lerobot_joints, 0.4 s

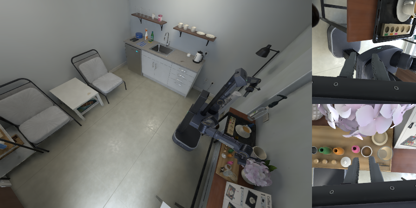R joints -61 -39 -58 82 -47 89 -22, 331 -533 1230, 41 6 -91, 13 -99 -1, 19. L joints 12 8 -34 78 15 106 -44, 320 416 1216, 0 -57 -82, 0 -82 57, 31. Torso joints 585. Base. Camera -259 -1094 2167, -27 55 -79, 83 54 9
{"right_j1.pos": -61.4, "right_j2.pos": -38.9, "right_j3.pos": -58.1, "right_j4.pos": 82.5, "right_j5.pos": -47.5, "right_j6.pos": 88.7, "right_j7.pos": -21.6, "right_grip.pos": 17, "left_j1.pos": 12.2, "left_j2.pos": 7.5, "left_j3.pos": -34.2, "left_j4.pos": 78.3, "left_j5.pos": 14.9, "left_j6.pos": 106.0, "left_j7.pos": -43.6, "left_grip.pos": 28, "t1.pos": 585.3, "forward.pos": 0.0, "left.pos": 0.0, "turn_left.pos": 0.0}

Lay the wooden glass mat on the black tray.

{"right_j1.pos": -70.6, "right_j2.pos": -41.2, "right_j3.pos": -65.3, "right_j4.pos": 62.4, "right_j5.pos": -50.4, "right_j6.pos": 93.9, "right_j7.pos": -36.0, "right_grip.pos": 17, "left_j1.pos": 12.2, "left_j2.pos": 7.5, "left_j3.pos": -34.1, "left_j4.pos": 78.3, "left_j5.pos": 14.9, "left_j6.pos": 106.1, "left_j7.pos": -43.6, "left_grip.pos": 28, "t1.pos": 584.4, "forward.pos": 0.1, "left.pos": 0.1, "turn_left.pos": 0.0}
